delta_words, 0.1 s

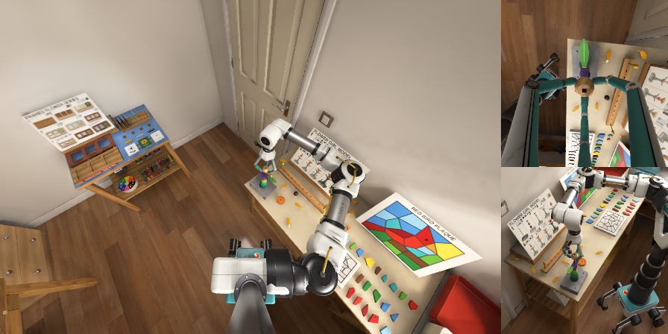R 86 870 478, 1 100 -2, 97 0 25, 36, tips 0 -24 198, 21 12 199, -21 13 199. Base. Camera 1153, 0 87 49, 100 0 0

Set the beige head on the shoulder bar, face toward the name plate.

R down 36 tipaway 0 close 15t500509498i488493497m513493496 B500500500
